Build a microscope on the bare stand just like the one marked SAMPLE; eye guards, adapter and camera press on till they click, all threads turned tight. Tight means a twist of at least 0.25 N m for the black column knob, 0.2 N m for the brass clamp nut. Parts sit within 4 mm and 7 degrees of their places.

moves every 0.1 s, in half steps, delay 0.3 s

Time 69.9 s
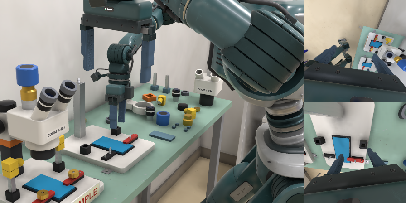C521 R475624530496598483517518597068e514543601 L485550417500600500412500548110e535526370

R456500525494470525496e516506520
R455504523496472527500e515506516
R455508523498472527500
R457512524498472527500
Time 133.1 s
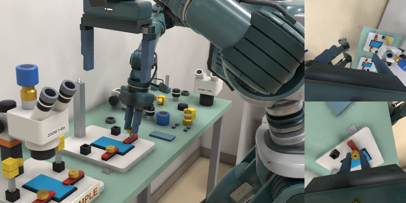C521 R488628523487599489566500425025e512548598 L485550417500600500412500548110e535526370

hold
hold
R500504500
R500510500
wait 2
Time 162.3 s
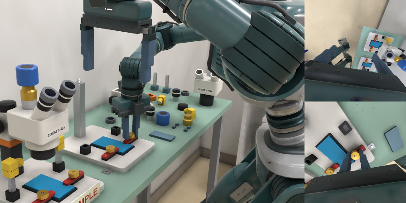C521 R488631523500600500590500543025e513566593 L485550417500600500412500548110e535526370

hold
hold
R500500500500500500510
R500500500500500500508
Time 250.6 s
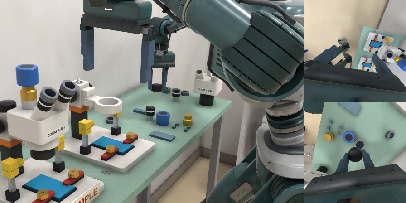C521 R504607576500600501404501470039e553539628 L485550417500600500412500548110e535526370

R434452433500472500500
R429454434498470501500
R427458438498470501500
R423462439500470500500
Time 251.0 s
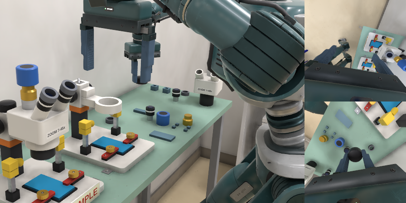C521 R490596561501600501413501450039e534533619 L485550417500600500412500548110e535526370

R419466440500470500500e434480430
R417472441498470501500e439484426
R414472443500470503500
R412476445500470503500
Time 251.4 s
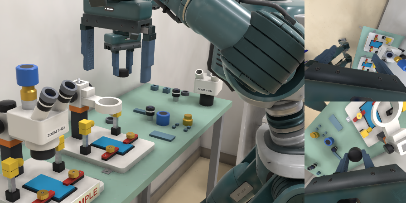C521 R474587547501600500426501432039e519529605 L485550417500600500412500548110e535526370

R416478446498472501500
R434488458500478500500
R453498473501484502500
R474504487
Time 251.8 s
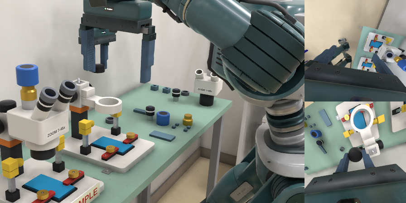C521 R457582535500600500443500418039e508528587 L485550417500600500412500548110e535526370

R488502494
R496502498498498501500
hold
R498500501500500500500
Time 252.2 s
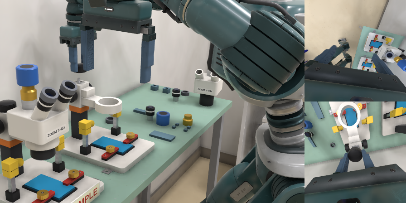C521 R448581530500600501451501413039e504529579 L485550417500600500412500548110e535526370

hold
hold
hold
R501514502
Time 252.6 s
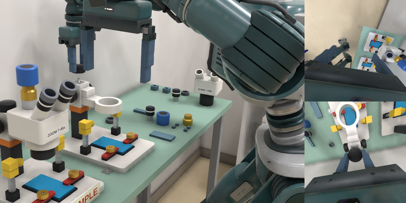C521 R447581529500600500452500412039e504529579 L485550417500600500412500548110e535526370

R501528502
R500532500
R499524498
R502514499
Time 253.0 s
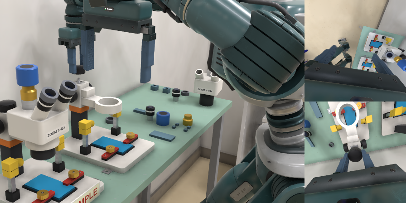C521 R448584530500600500452500412039e504530579 L485550417500600500412500548110e535526370

hold
hold
R502508499
R500506500
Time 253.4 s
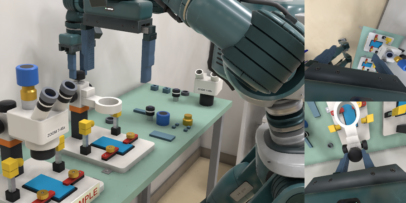C521 R447586530499600500452500412039e504531580 L485550417500600500412499548110e535526370

hold
hold
R502506499
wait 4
R503506500
hold
hold
R501506502
hold
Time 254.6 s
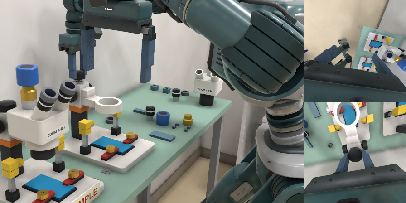C521 R448586529499600500452500412039e504531580 L485550417500600500412499548110e535526370

R500506500
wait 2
R499506498
hold
R500506497
hold
R503506498
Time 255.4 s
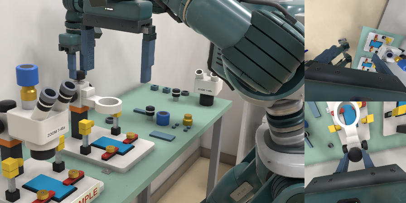C521 R448586529500600500452500412039e504531579 L485550417500600500412499548110e535526370

hold
R503504500
hold
R500498503
hold
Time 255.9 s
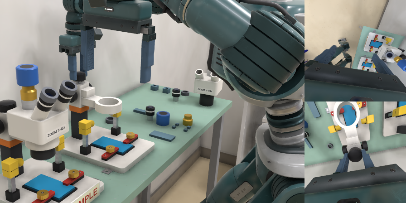C521 R448587529500600500452500412039e504532580 L485550417500600500412500548110e535526370

R497500502
R498500501
hold
R500500500
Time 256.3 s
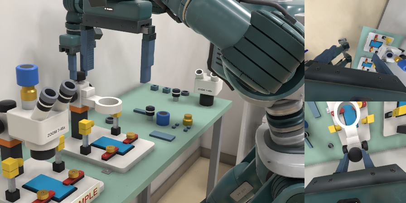C521 R448587529500600500452500412039e504532580 L485550417500600500412500548110e535526370

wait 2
R500508500
R500514500
R501512502
hold
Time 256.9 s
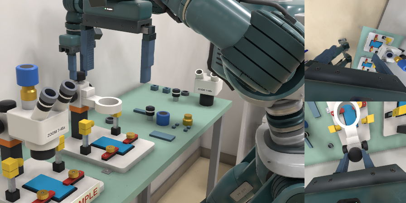C521 R448587529500600500452500412039e504532580 L485550417500600500412500548110e535526370

hold
R500504503500548500500
R500504503500594500500
R500504503500614500500e502488499
R500504503502618499500
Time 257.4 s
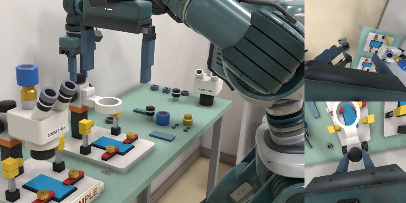C521 R448588529500600500449500414039e504532580 L485550417500600500412500548110e535526370

R500504503502618499500
R500504503500620500500
R500504503502620499500
R500504503502618499500
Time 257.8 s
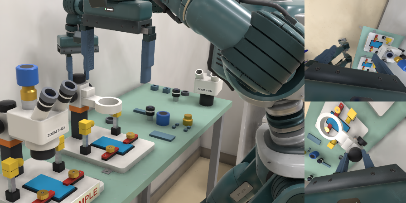C521 R448588529500600500402500478039e504530579 L485550417500600500412500548110e535526370

R500504503500618500500
R500504503502618499500
R500504503502618499500e501488494
R500504503500618500500
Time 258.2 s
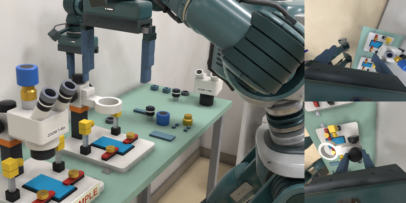C521 R448588529500600500420500560039e505528579 L485550417500600500412499548110e535526370

R500504503502618499500
R500504503502620499500
R500504503500618500500e503482495
R500504503500618500500
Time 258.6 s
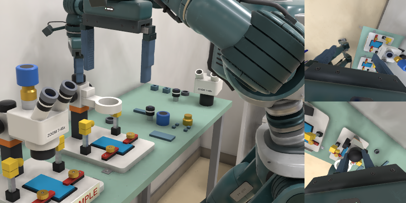C521 R448588529499600500492500600039e505526578 L485550417500600500412499548110e535526370

R500504503502618499500
R500504503502618499500
R501504502500618500500
R501504502500618500500
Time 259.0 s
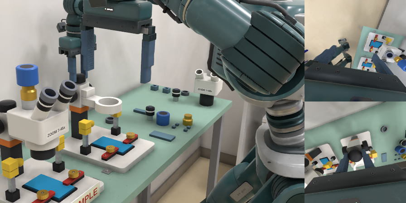C521 R448588529499600500570500572039e505523577 L485550417500600500412500548110e535526370

R501504502500618497500
R501504502500610497500
R501504502499570498500
hold
